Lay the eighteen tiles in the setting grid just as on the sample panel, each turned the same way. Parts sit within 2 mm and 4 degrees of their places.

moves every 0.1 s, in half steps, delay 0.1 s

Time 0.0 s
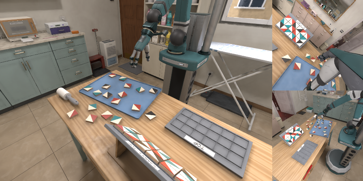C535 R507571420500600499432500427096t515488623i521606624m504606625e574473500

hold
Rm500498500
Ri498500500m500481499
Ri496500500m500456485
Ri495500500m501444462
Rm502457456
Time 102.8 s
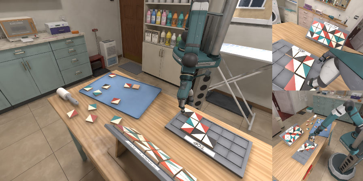C535 R566612373531594486432512428039t515509624i515584626m506544574e584495460

R536496487505466517500
R536496487505466517500
R536498487504468515500
R536500487502468516500
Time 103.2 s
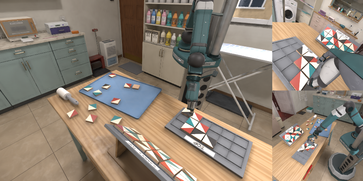C535 R573612370521598496450507413039t515509624i515584626m506544574e587496459

R536500487503466518500
R538500486501466518500
R538502488498468517500
R535508491498470517500
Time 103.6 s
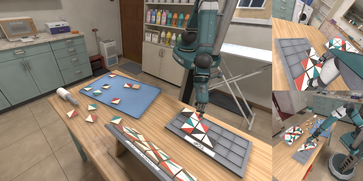C535 R579612368509600500470503405039t515509624i515584626m506544574e590496458

R527512493498472515500
R517508495498484509500
hold
hold
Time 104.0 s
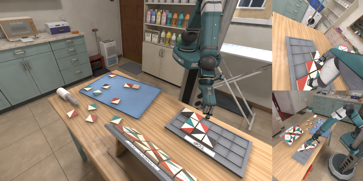C535 R583614366500600500485500401039t515509624i515584626m506544574e592497456

R500500500500500500500
R500500500
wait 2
R474496513501504502500
R444492525501508502500
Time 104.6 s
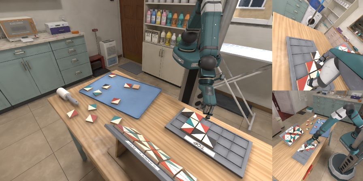C535 R581613367500600500484500401039t515509624i515584626m506544574e592497457

R422492535501512502500
R409498540501514504500
R404500544501516504500
R400500545501516504500
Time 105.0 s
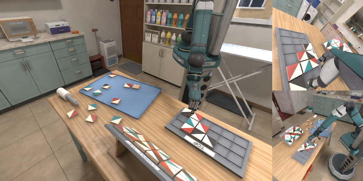C535 R566612374498600501476500403039t515509624i515584626m506544574e587495460

R400500545501516504500
R400500545501516504500
R400500545501516504500
R400500545501516504500
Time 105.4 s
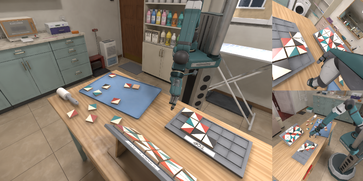C535 R546613384496600501464500407039t515509624i515584626m506544574e579494464

R398500545503516503500
R398500545503516503500
R400500545501514504500
R400498545502514506500
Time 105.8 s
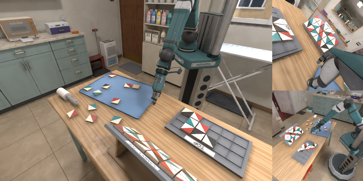C535 R525613393494600504453500412039t515509624i515584626m506544574e571494467

R399498547503514503500
R399500547503516503500
R401500547501514504500
R401500547501514504500
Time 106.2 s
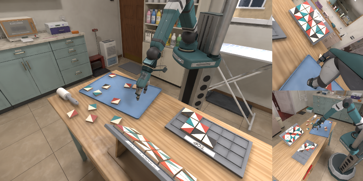C535 R502612403492599506443500418039t515509624i515584626m506544574e561497471

R401500547503514503500
R400500545503512503500
R402500544501512504500
R403500546501512504500
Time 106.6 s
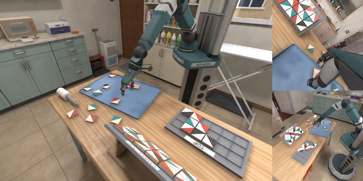C535 R483612411491599509436501423039t515509624i515584626m506544574e555500474

R403500546503512503500
R403500546503510503500
R403500546503510503500
R403498546501510504500
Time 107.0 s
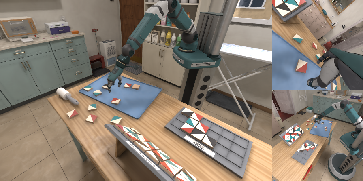C535 R460613422489599512429501429039t515509624i515584626m506544574e543508477

R402500544501510504500
R402500544503508503500
R403504546503508503500
R408512543501508504500
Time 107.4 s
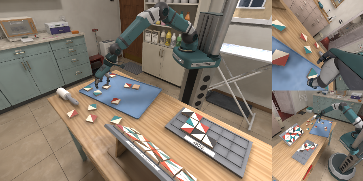C535 R442613430489598514425501434039t515509624i515584626m506544574e537515480

R430530533501504504500
R456542522501502504500
R480530511
hold
